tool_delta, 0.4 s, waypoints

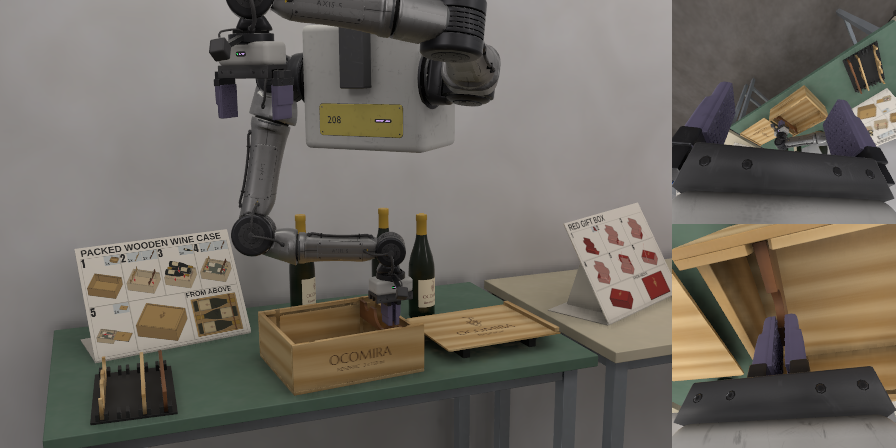R 117 633 1843, -1 100 0, -93 -1 -37, 7. L -128 85 1247, 0 100 0, -85 0 52, 94. Base. Camera 748, -1 21 98, 100 2 0

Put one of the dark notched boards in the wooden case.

R501499552500500500493 L500500500 B500500500
